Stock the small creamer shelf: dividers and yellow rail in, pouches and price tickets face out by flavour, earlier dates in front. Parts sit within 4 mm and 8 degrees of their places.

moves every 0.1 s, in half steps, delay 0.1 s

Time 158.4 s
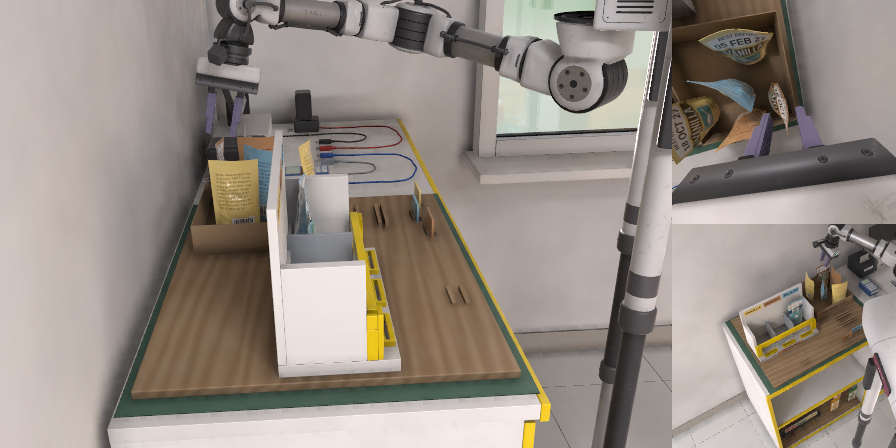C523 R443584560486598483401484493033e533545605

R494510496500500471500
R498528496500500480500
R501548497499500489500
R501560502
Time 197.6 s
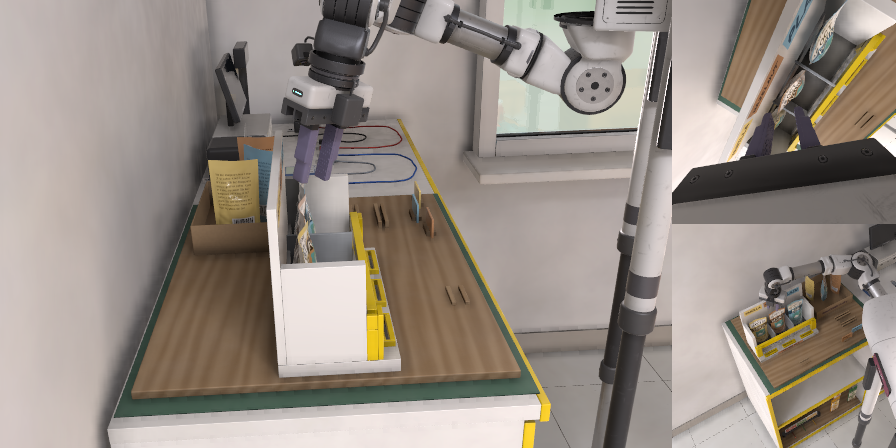C523 R491573469478597497560516578030e523528559

R505500557505440487500
R503500558505442487500
R502502556508442488500
R500502557508440490500
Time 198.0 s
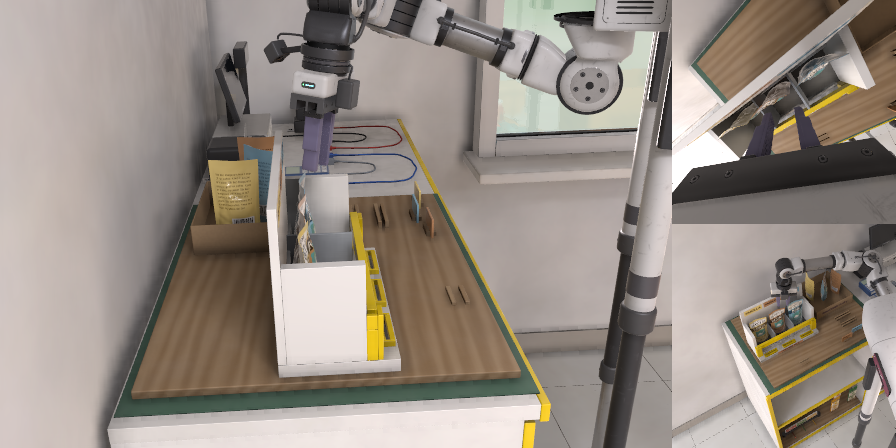C523 R491573480487599493528511595030e523531569

R500502557509440491500
R498502558511440490500
R497502556512440492500
R495502555513440494500
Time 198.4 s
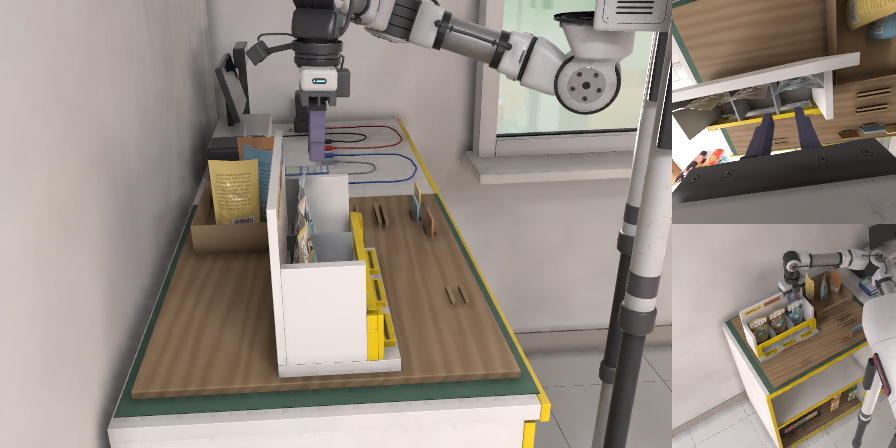C523 R491573492496600496485503599030e523535577

R494502558511440495503
R494502558512442497500e513484529
R492504559513442499500e516480530
R491502557513440500500e514486526
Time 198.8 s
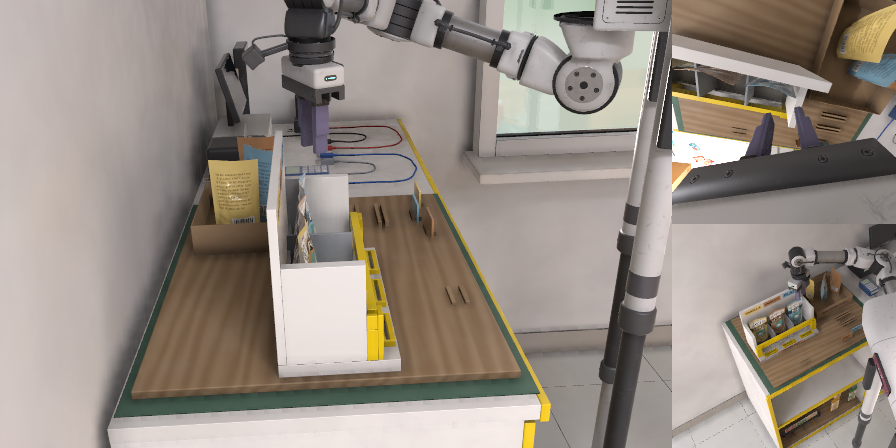C523 R490574504498600504446496584030e525535583

R489504556513440500500e511502528
R487504557513440500500
R487504557512440501500
R485502558512440503500
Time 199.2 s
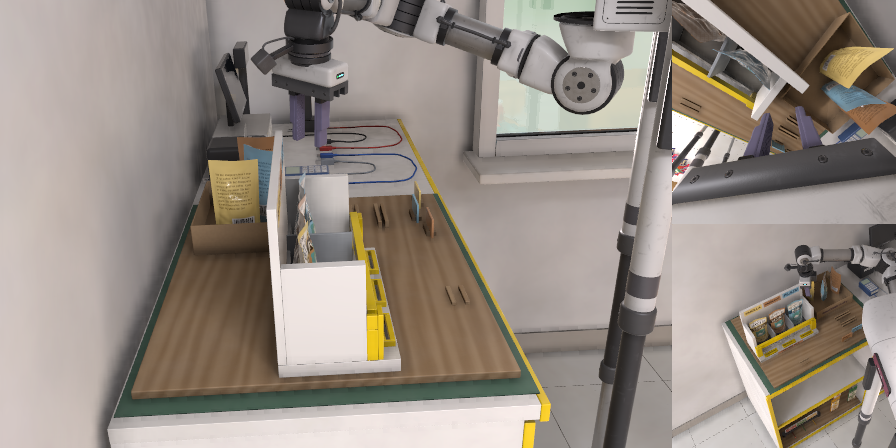C523 R487575516494599511416489553033e528534589

R482504557511442506500
R481506555510442508500
R480506556509440509500
R478506557509440509500
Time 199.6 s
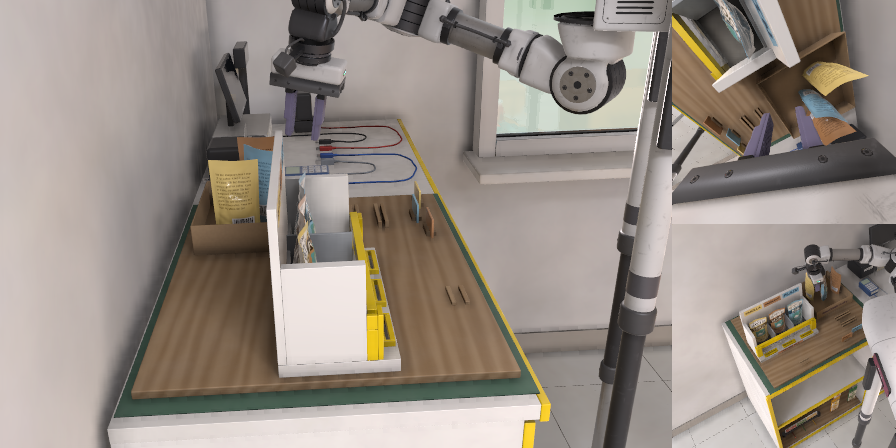C523 R483576527483598514402481512033e532535598

R477506555509440509500
R474506554507440510500
R472506555505440511500
R471508556505442511500
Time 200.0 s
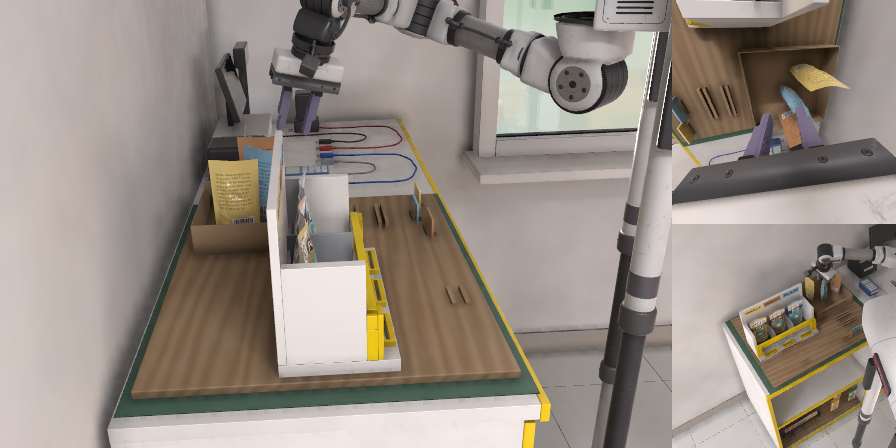C523 R478577539471595509408475469033e538538609

R468510555503442512500e539542555
R464512554501440511500e540550554
R462516551501442511500e536550545
R463516539500452509500
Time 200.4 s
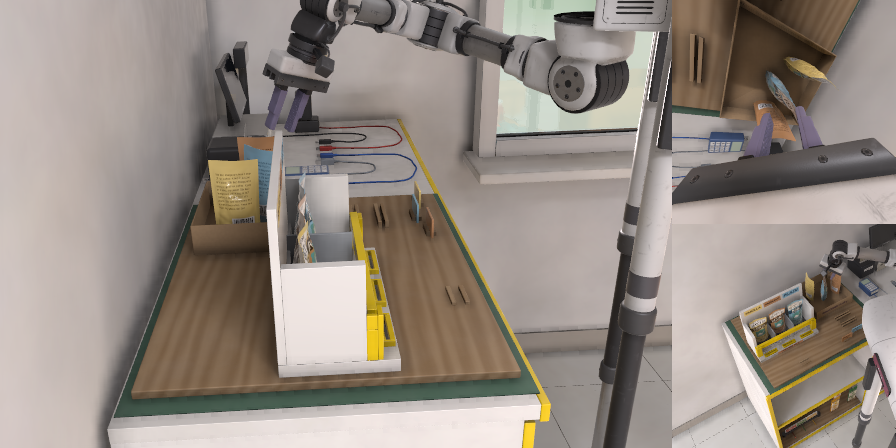C523 R471579550461592496432468434033e546546621

R469514523499466507500
R480508509500482504500
hold
R500500500
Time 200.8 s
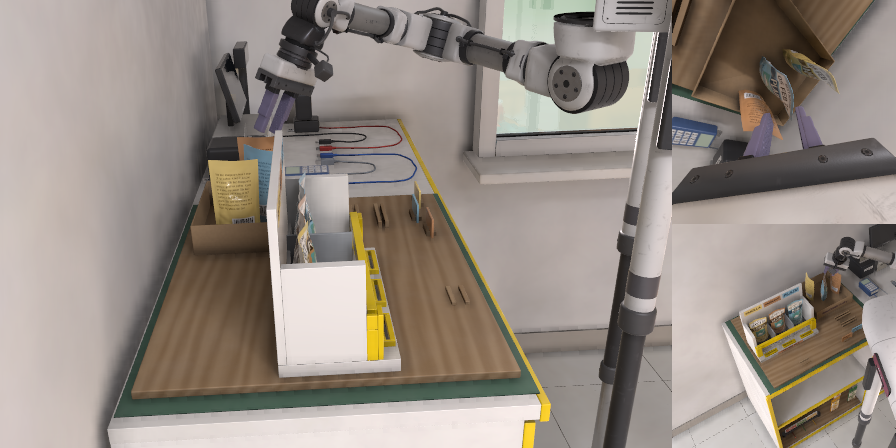C523 R465581554459590487449466421033e550553625

R500500500500500500500
hold
R500500500499500498500
R498502496499500489500
R497506493501500479500
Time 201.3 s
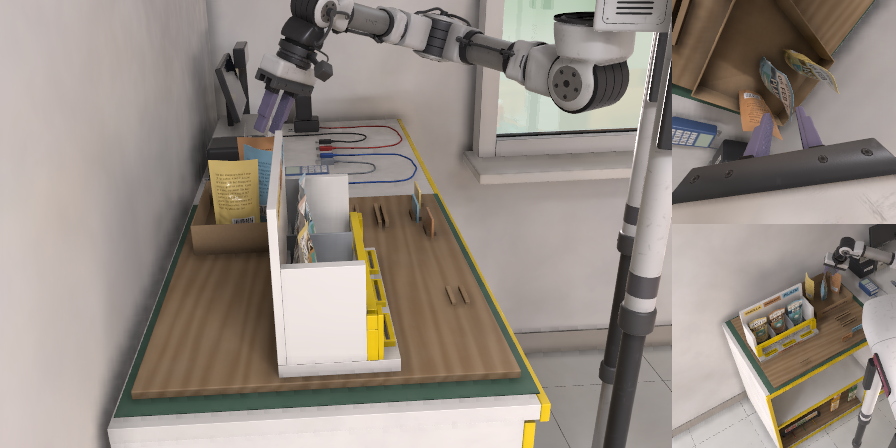C523 R465581555460591487448466421033e550553625

R493510490502500471500
R493510490501500464500
R492510488501500460500
R492510488501500460500
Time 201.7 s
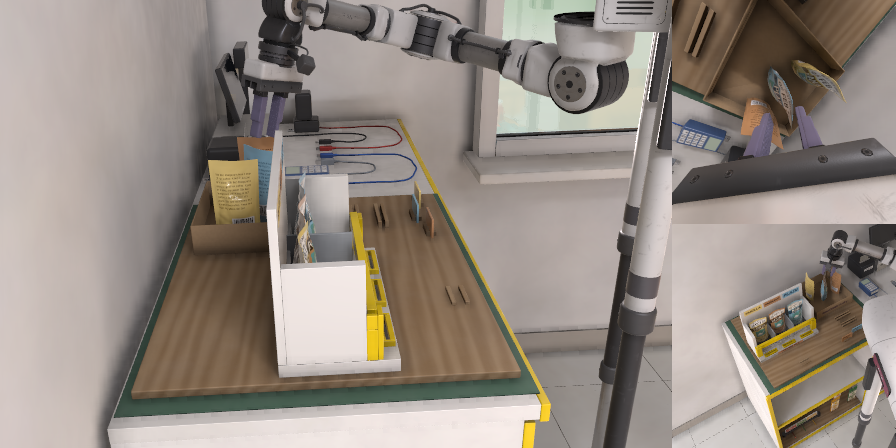C523 R464583553481597488442479421033e543551618

R492510488502500462500
R493512490501498464500e460486442
R496522491501498473500e474484457
R496538495501500482500e486492475
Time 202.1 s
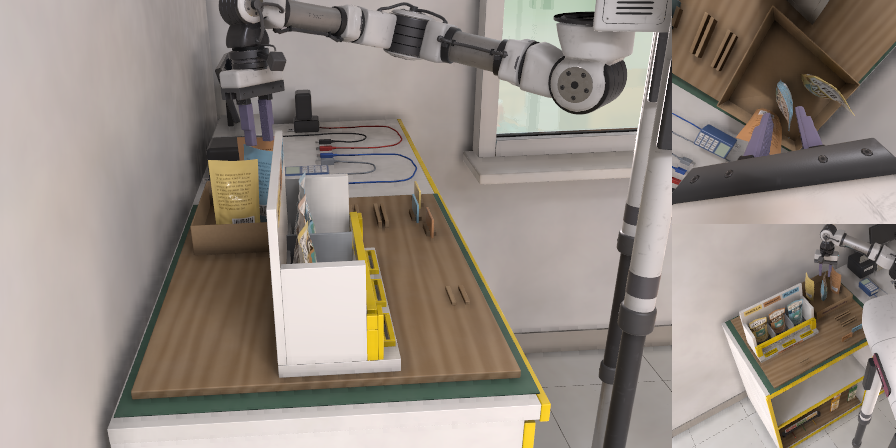C523 R462586550508599489440496420033e533548606

R499556498e496510495
R500564500501500497497
R501558502
R498544501
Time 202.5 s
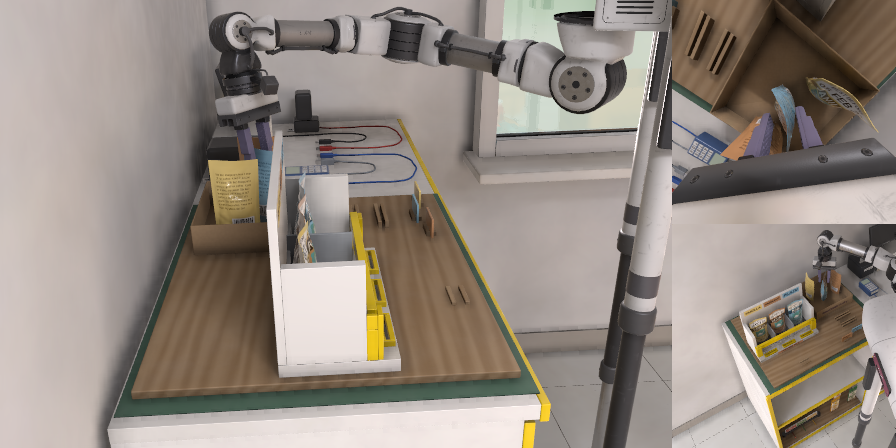C523 R462597550514598490439500420033e531549603

R500524500
hold
hold
R500500500500500500497
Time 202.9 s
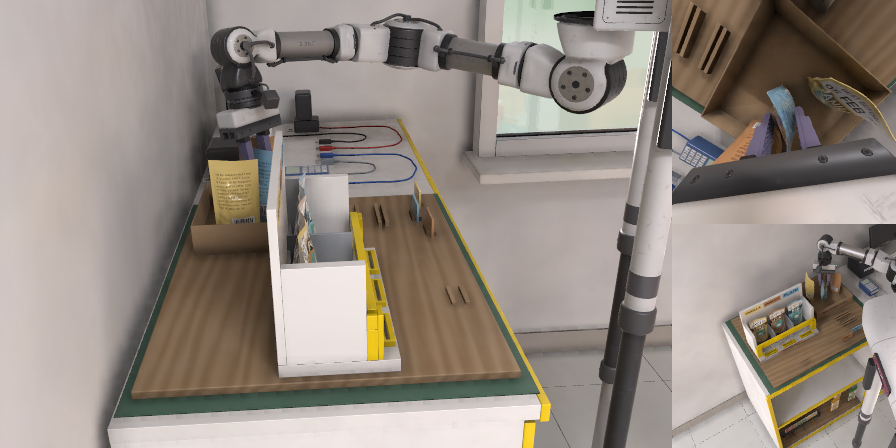C523 R462601550514598490439500420030e531552604

hold
R500500500500500500497
R500500500
R500500500500500500497
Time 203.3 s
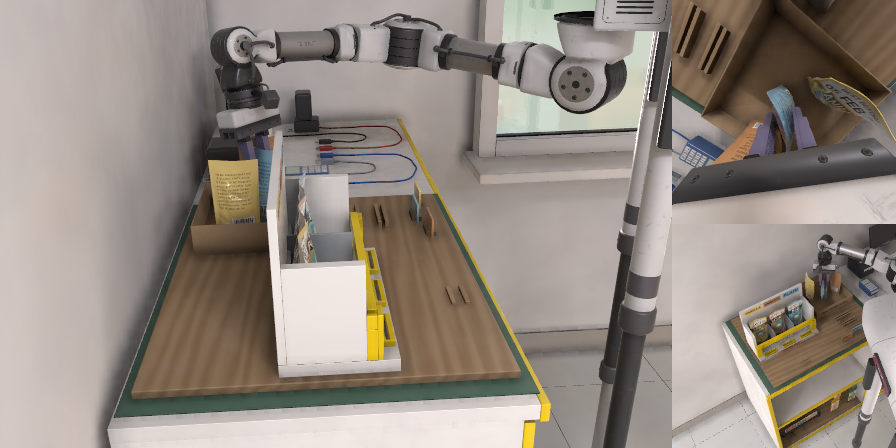C523 R462601550514598490440500420024e531552604

hold
R500500500500500500497
hold
R500500500500500500497
hold
R500500500500500500497
hold
hold
R500500500500500500497
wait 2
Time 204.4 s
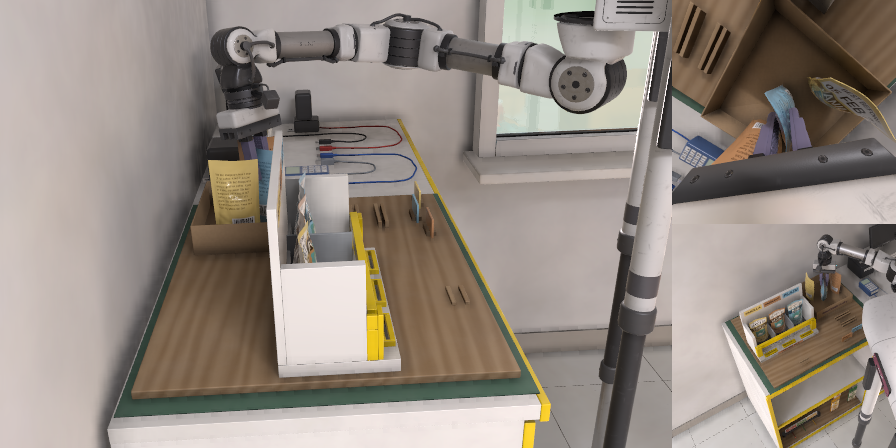C523 R462602550514598490440500420016e531552604

hold
R500500500500500500497
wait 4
R500500500500500500497
hold
hold
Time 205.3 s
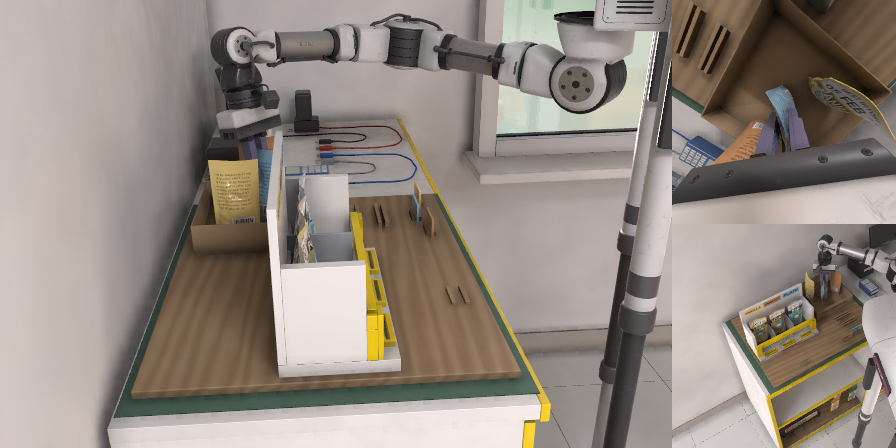C523 R462602550514598490440500420014e531552604

hold
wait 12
R500476500
R500448500
R500418500
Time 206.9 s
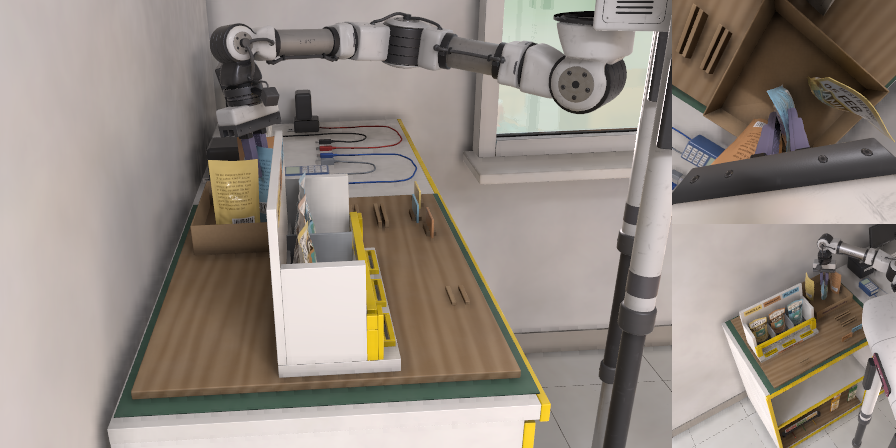C523 R462599550514598490439500420013e531552604

R502402499500502500500
R506396495500508500500
R516398486500514500500
R537412470500522500500
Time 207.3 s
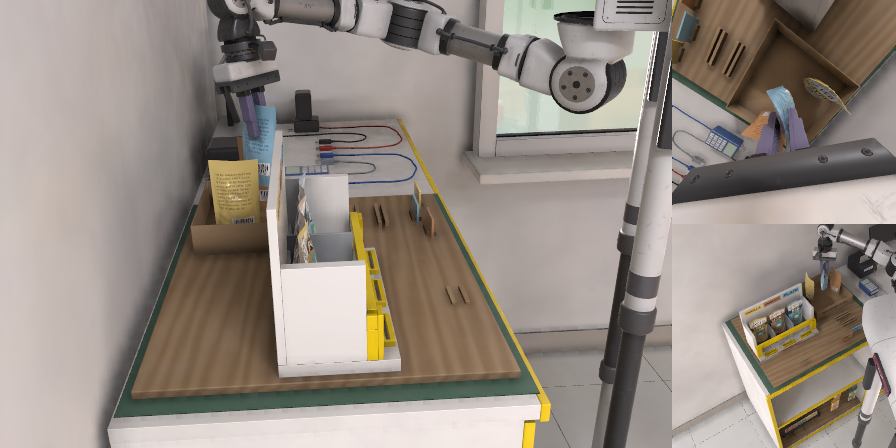C523 R463579549513598489437500423013e531542601

R554426451500530500500
R565444437500534500500
R567456427500536500497
R568468422500536500500
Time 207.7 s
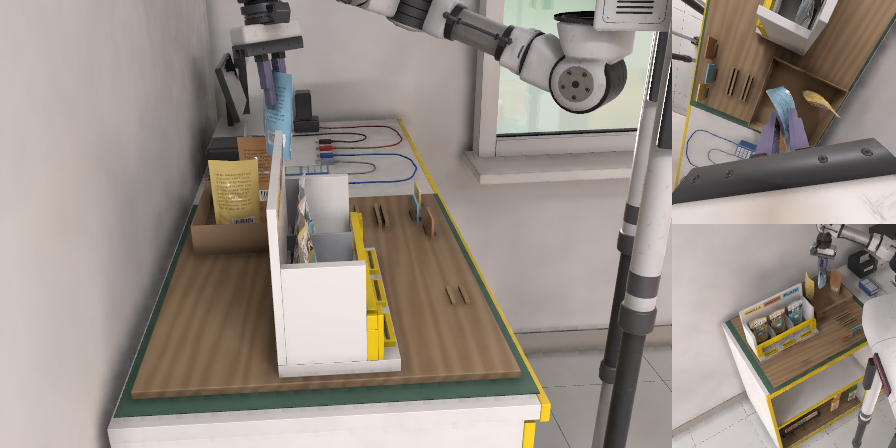C523 R475564538510599487422500438013e535533602

R567476416498538501500
R563482411498538501500
R556486408499536498500
R549490400499536498500e481488460
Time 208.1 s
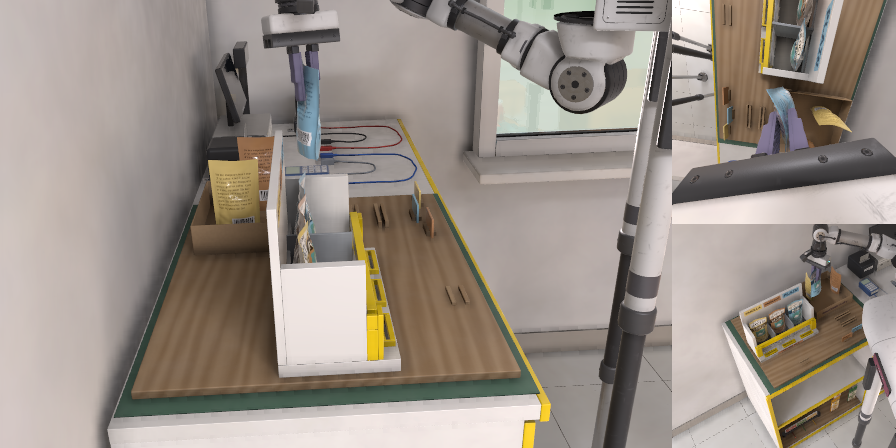C523 R488560521506599484408499461012e537527601

R541494399500534500500e474498453
R529504405498530501500e465516448
R519514416500524500500e467516449
R508538446499516498500
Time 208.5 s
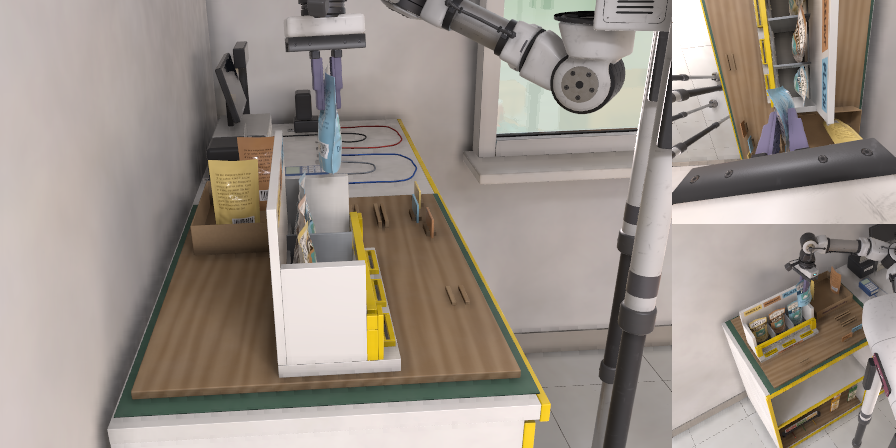C523 R496559501502599483401499483012e532526592

R502558475500508500500
R499576494
R500584500
R500590500
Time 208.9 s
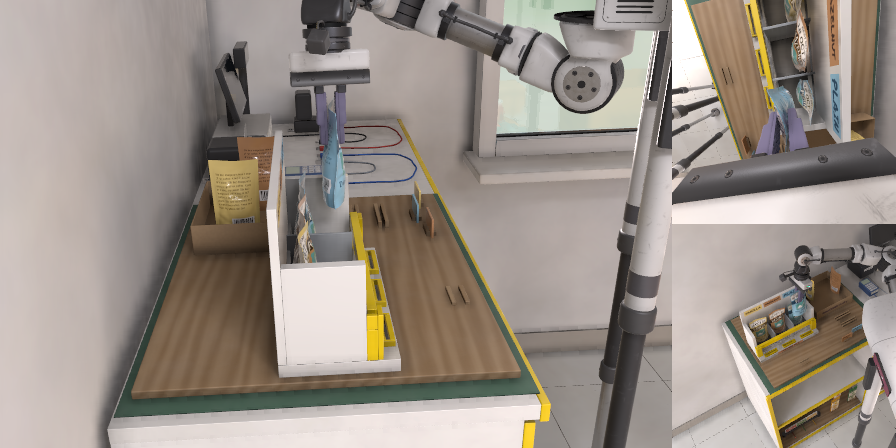C523 R497572495502599483401500488012e528531588

R500588500
R500576500
R501558502
R501532502
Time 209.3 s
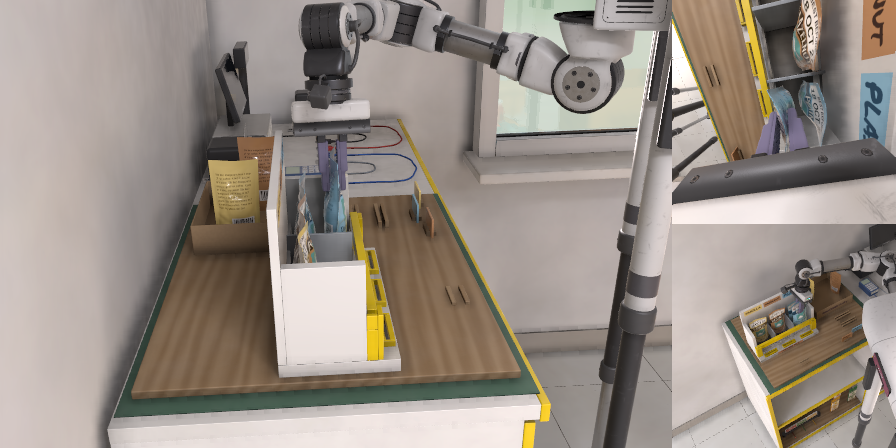C523 R497591495502599483401500488012e526540591

hold
R498500501
hold
hold
hold
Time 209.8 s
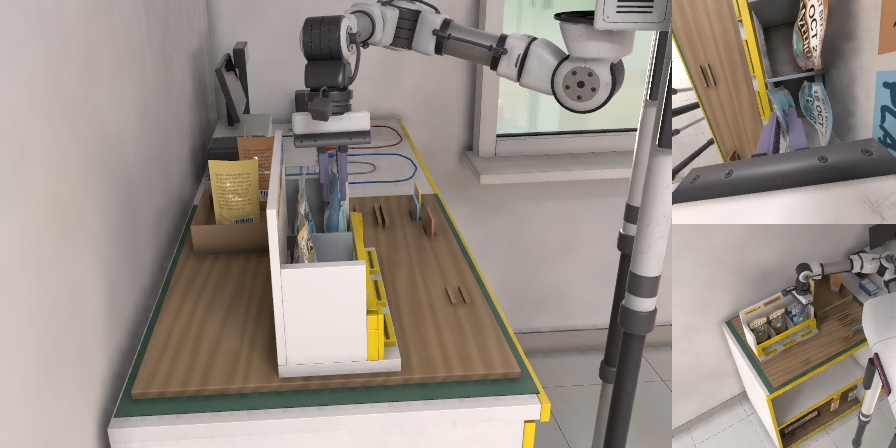C523 R497592496502599483401500488012e526541591

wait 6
R497512499497502499500
R496524500496502500500
R496528500496500500500
R498522501
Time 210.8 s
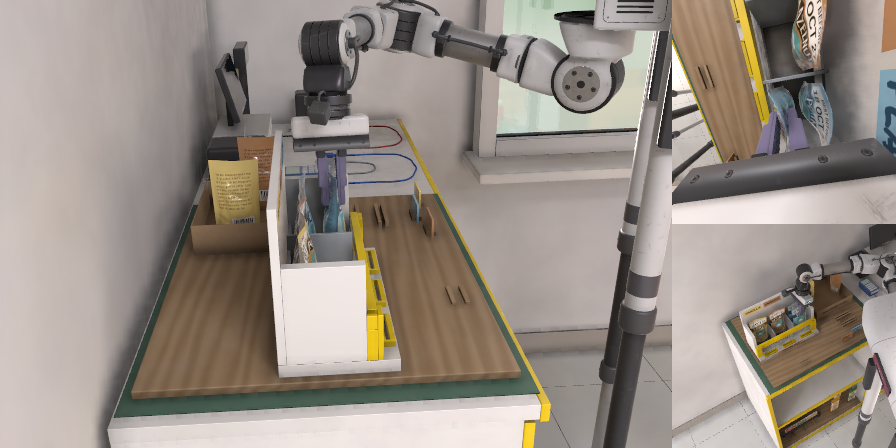C523 R496594495502598481401500489012e526543592

R500514500
hold
hold
hold
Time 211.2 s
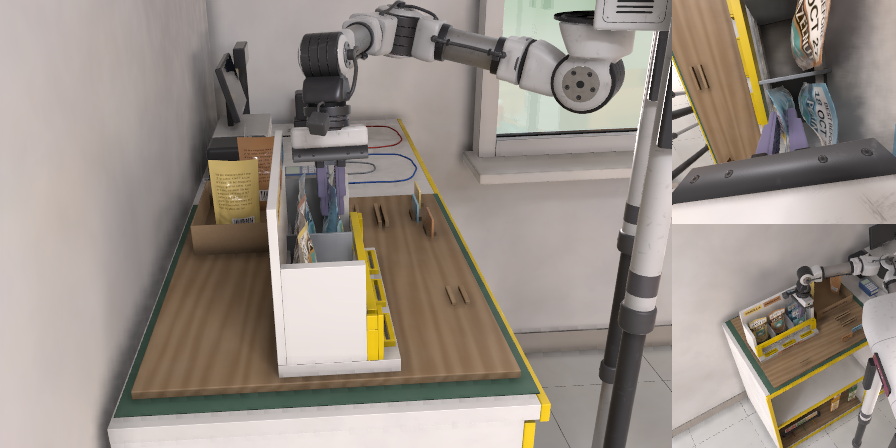C523 R496598495502598480401500489012e526545592

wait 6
R500500500500500500515
hold
R500498500
hold
hold
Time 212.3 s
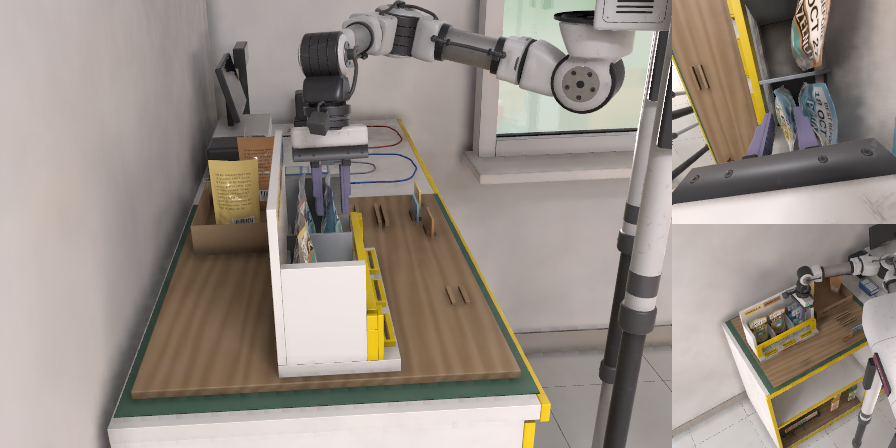C523 R496597495502598480401500489027e526544592

hold
hold
hold
hold
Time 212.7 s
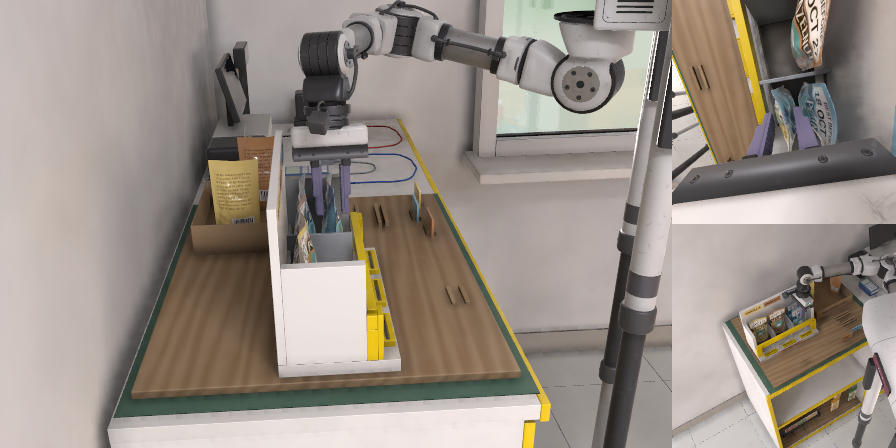C523 R496597495502598480401500489027e526544592

hold
hold
hold
hold
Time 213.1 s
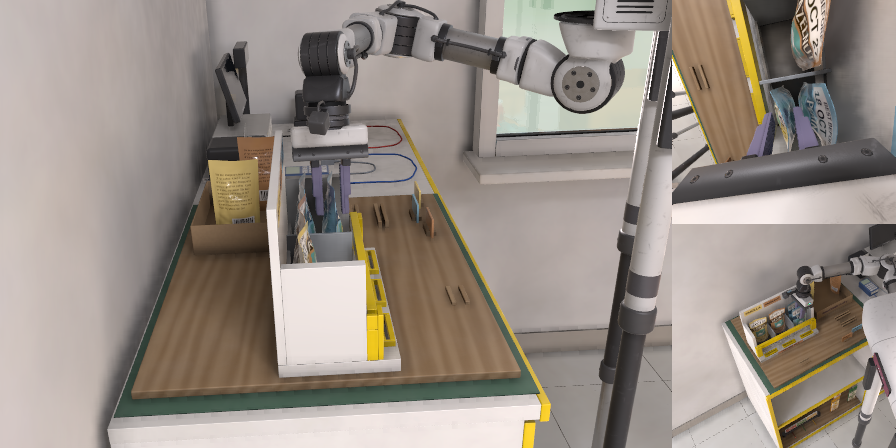C523 R496597495502598480401500489027e526544592

hold
hold
hold
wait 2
R500480500
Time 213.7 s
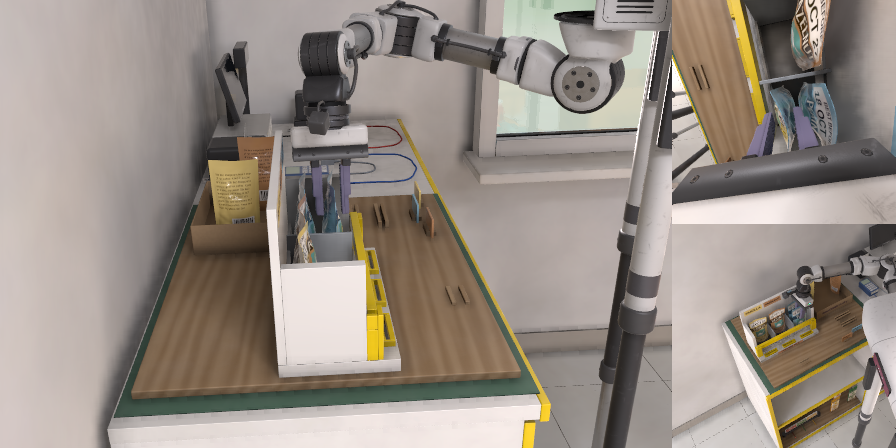C523 R496597495502598480401500489027e526544592

R500458500
R500440500
R498436501
R498434505502494499500
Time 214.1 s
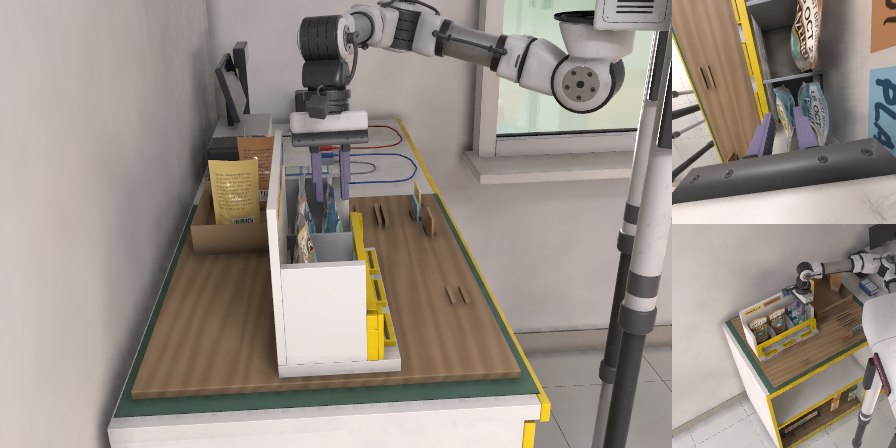C523 R496590496502598480401500489027e527541592

R495434518505486497500
R487446548510472493500
R479464578514458491503
R472480597518448492500
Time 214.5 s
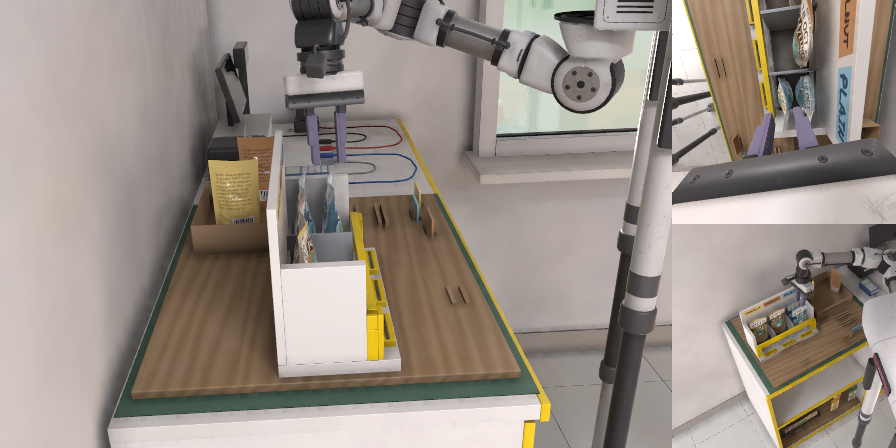C523 R495577500506599485402502478027e528535591

R471488599522444494504
R470492598522442496500
R467496595522442499500e516472510
R464500594522444501500e521464512
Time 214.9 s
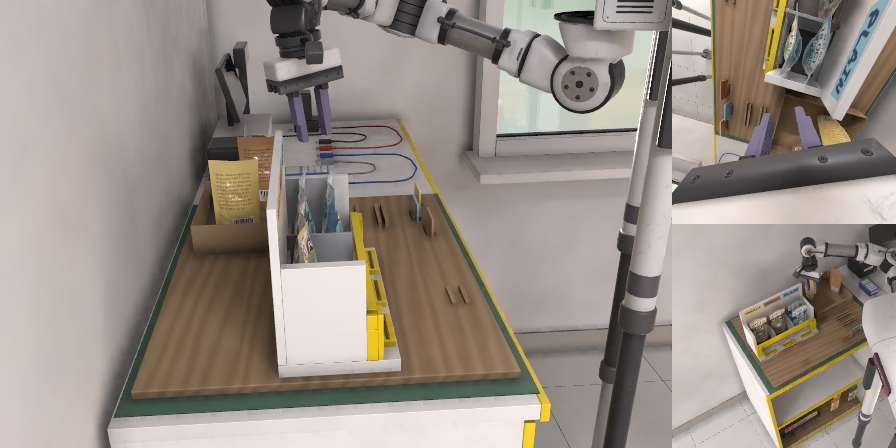C523 R489574520512599502418511444031e529535594

R465500591523444502500
R462502590522444505500
R458504590521442508503
R454508590519442509500
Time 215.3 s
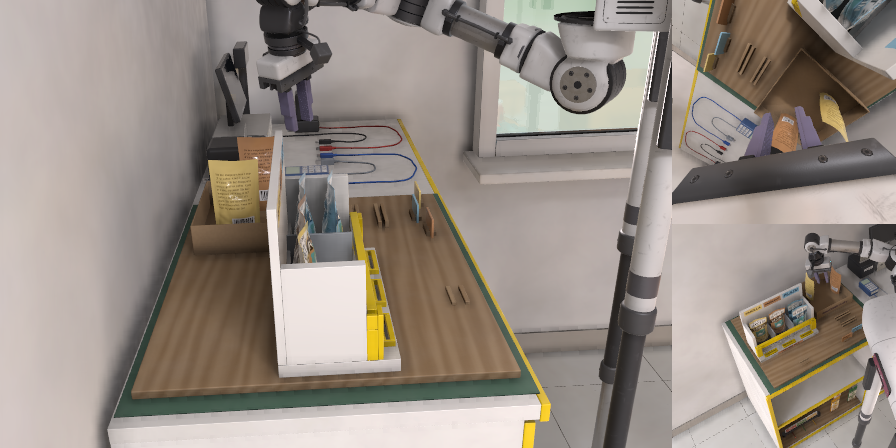C523 R481574539506598521446521418031e533530597

R449510585518442511500
R441518582517444514500
R436524576516446515500
R438526557512456512500
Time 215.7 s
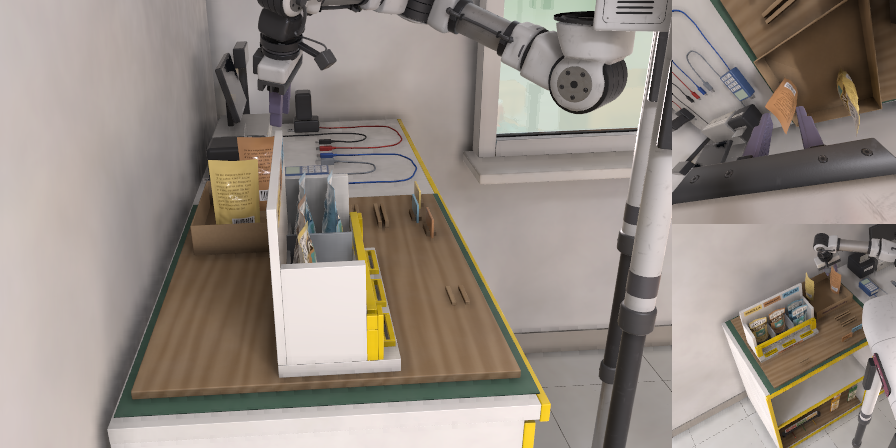C523 R470576557486594533481530406034e538530605

R449524533509468509500
R470516512504482505500
R490506502501494502500
hold
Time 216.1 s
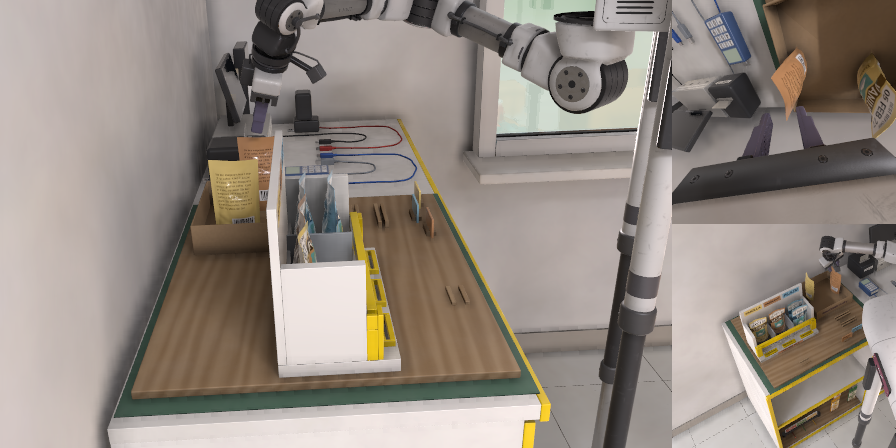C523 R459581565472590533502535407034e540533610

hold
R500504500494500492500
R501508502487500482500
R502510504482502475500
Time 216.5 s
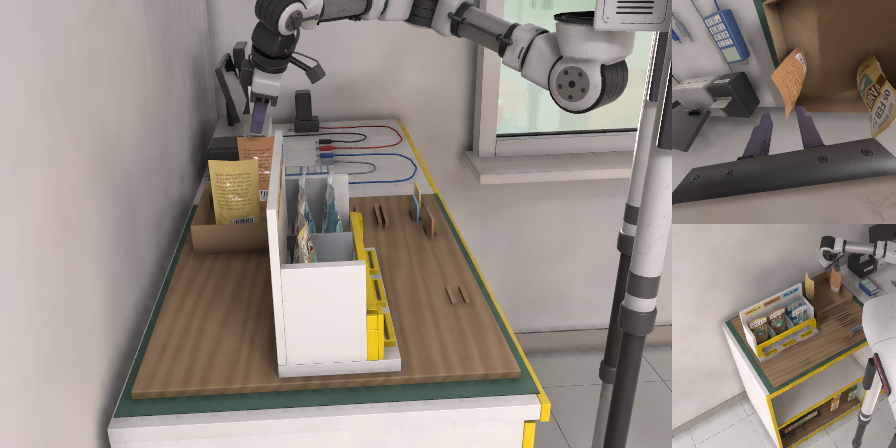C523 R460581565475592531503533406034e540534609

R503510505478502471500
R503510505477502469500
R503510505476500467500
R503510503477500469500
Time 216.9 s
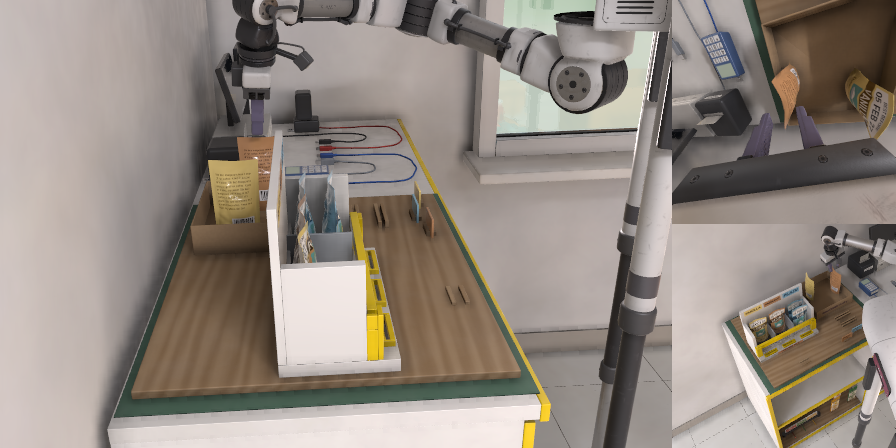C523 R460583566493598518507519402034e537538608

R503512505479502470500
R502524504485502476500e483518482
R502540504489500485497
R501556502495500494500
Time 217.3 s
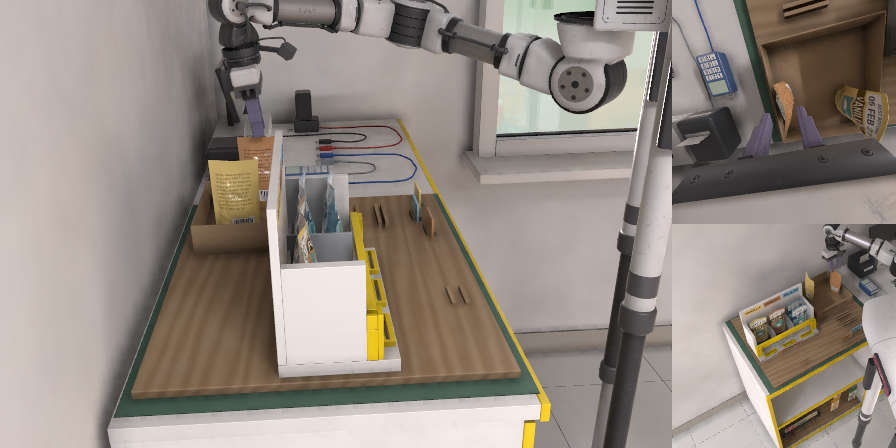C523 R460587567515599503509501400034e533544604

R499564503
R498558501
R500544500
R501524502
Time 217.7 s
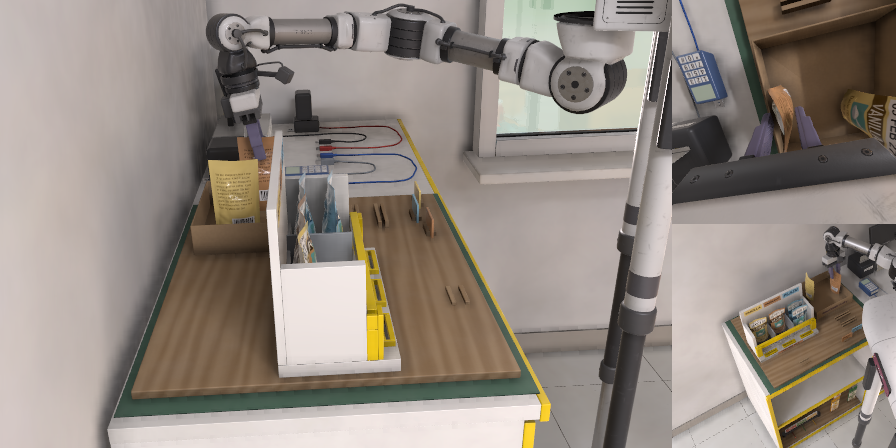C523 R460598568517598501508500400031e532548605

R500508500
hold
R500500500500500500497
R500500500
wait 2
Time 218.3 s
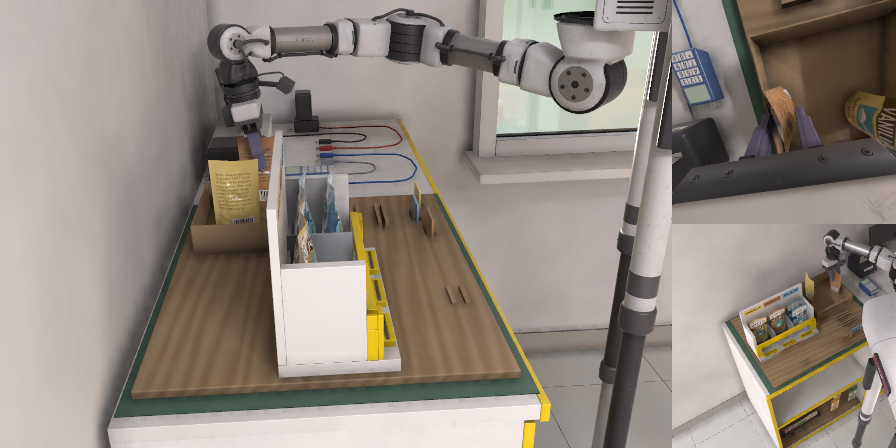C523 R460601568517599501508500400031e532550606

hold
R500500500500500500497
hold
R500500500500500500497
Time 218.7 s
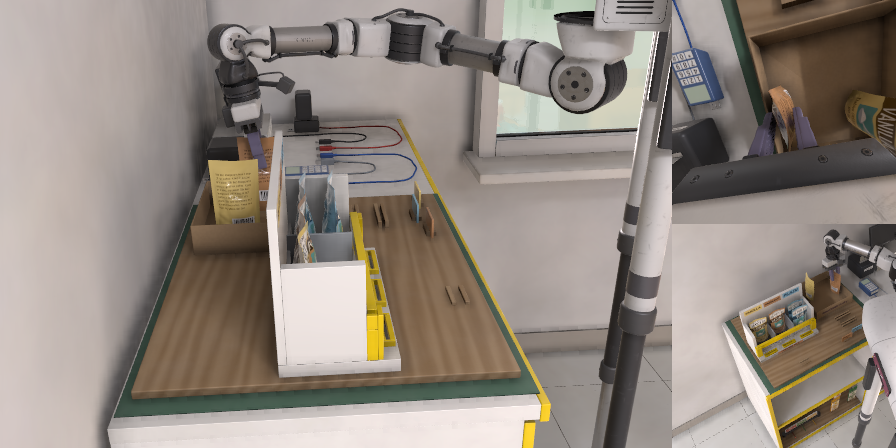C523 R460601568517599501508500400025e532550606

hold
R500500500500500500497
hold
R500500500500500500497
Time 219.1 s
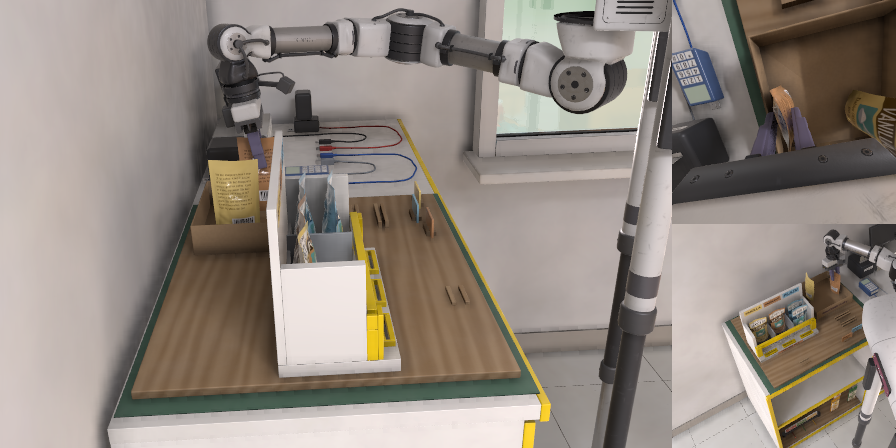C523 R460601568517599501508500400021e532550606

hold
R500500500500500500497
hold
R500500500500500500497
hold
R500500500500500500497
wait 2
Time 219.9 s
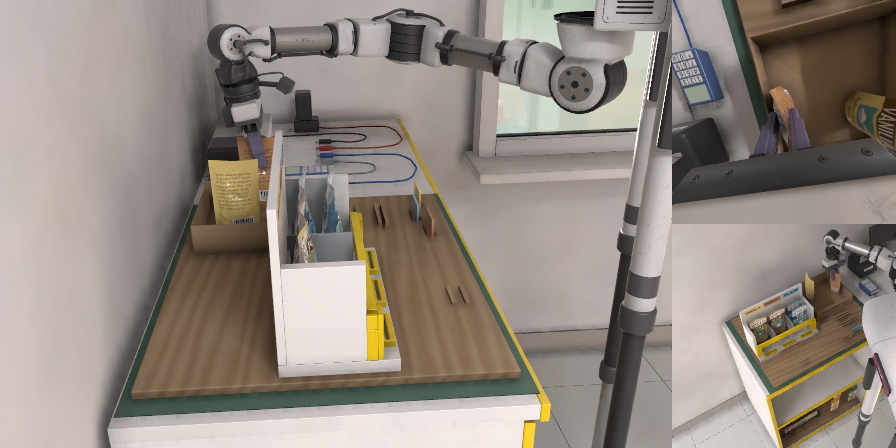C523 R460602568517599501508500400014e532550606

R500500500500500500497
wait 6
R500498500500500500497
hold
hold
R500500500
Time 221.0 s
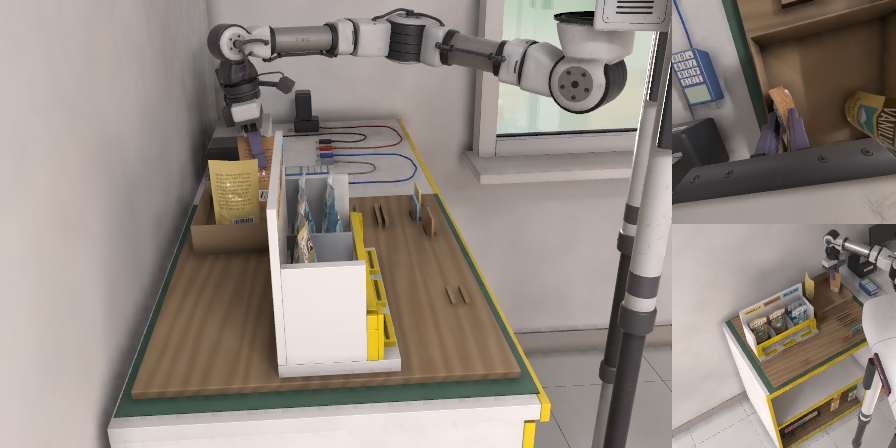C523 R460601568517599501508500400014e532550606

hold
hold
hold
hold
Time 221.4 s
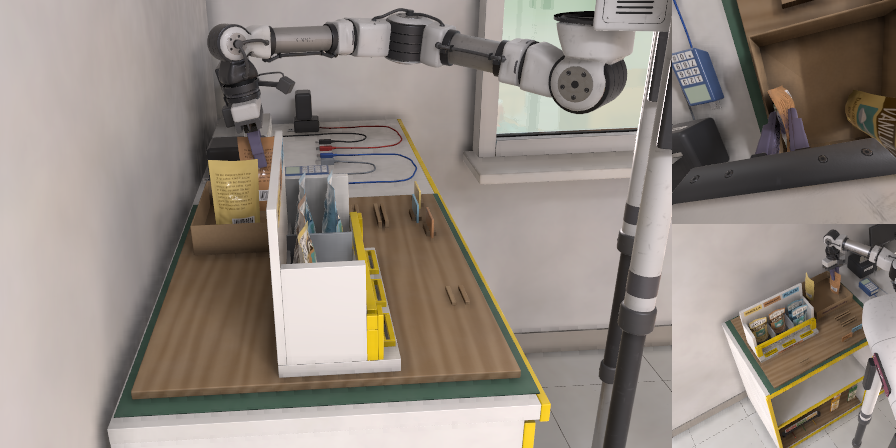C523 R460601568517599501508500400013e532550606

hold
hold
hold
hold
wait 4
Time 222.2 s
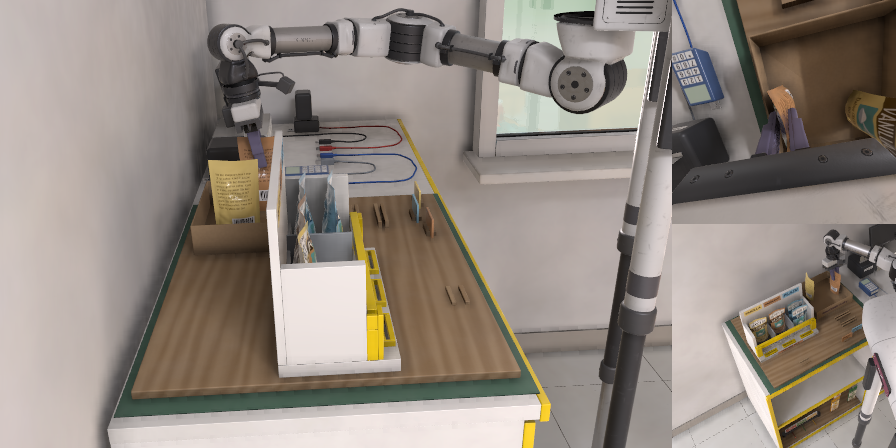C523 R460601568517599501508500400013e532550606

hold
hold
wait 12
R500476500
R500448500
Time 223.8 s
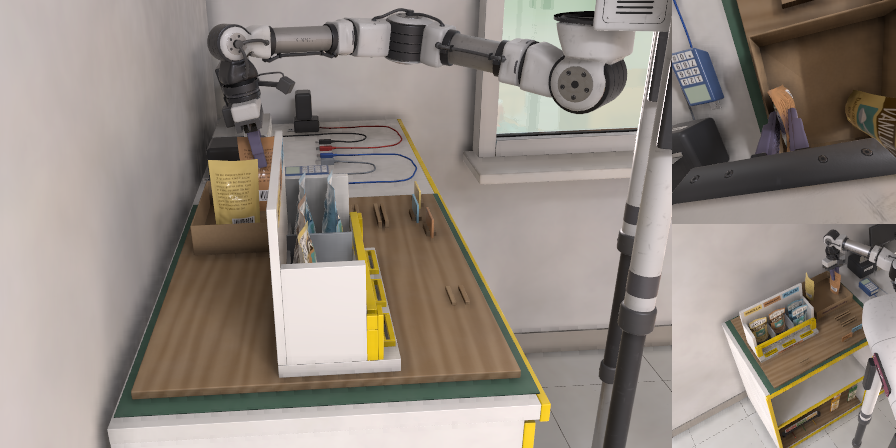C523 R460601568517599501508500400013e532550606

R503424497
R509416491
R528418474e516438497
R548430456e521436503
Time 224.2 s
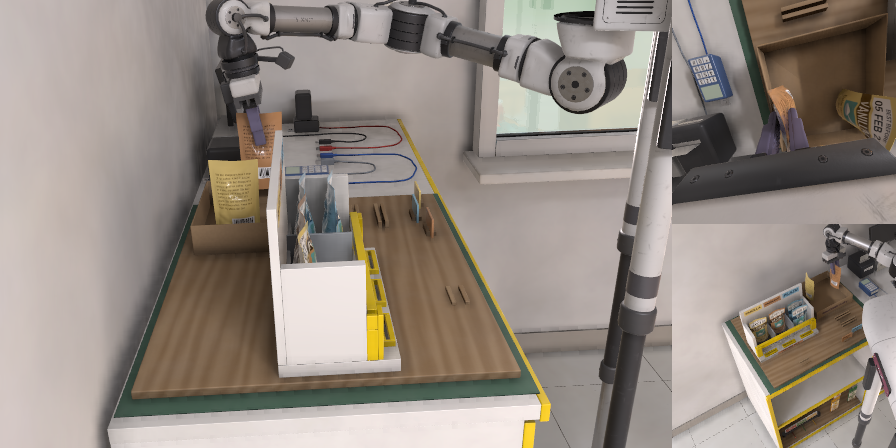C523 R462586566517599501509500400013e534540604

R562440438500502500500
R566448429500506500500
R566454423499520498500
R563456418499532498500
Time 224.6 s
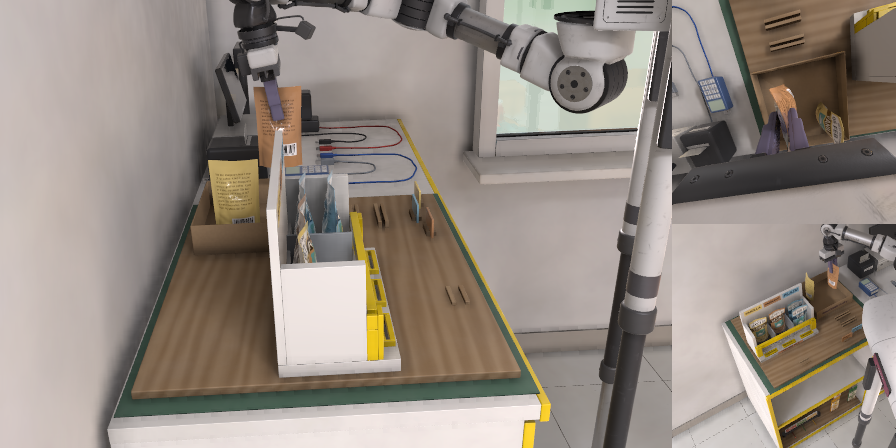C523 R475574554516599501505500400013e538531605

R561458412500544500500
R557460410500548500500e504474485
R553462405497552499500e501472479
R549462402497554499500e498468472
